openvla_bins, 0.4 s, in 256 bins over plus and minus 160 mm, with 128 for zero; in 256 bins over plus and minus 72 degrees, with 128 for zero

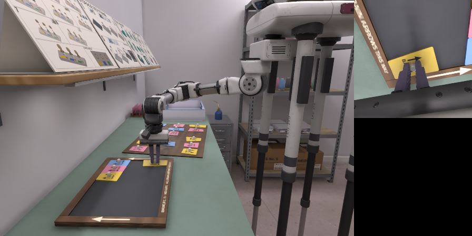R -89 170 917, 1 97 24, -100 0 4, 12. Base. Camera 410, -1 -97 -23

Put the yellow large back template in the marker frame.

128 128 128 128 128 128 59 128 128 128
